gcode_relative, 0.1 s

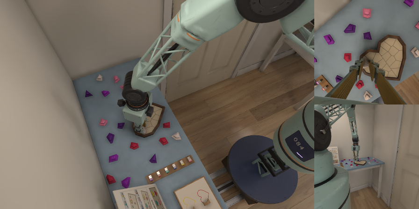R 748 -411 54, 0 0 -100, -71 -71 0, 23. Base. Camera 860 -7 986, -22 -45 -87, -90 43 1

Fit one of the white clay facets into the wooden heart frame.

G91 G1 X0.8 Y0.2 Z-3.6 A0.0 B0.0 C0.0 S18.8
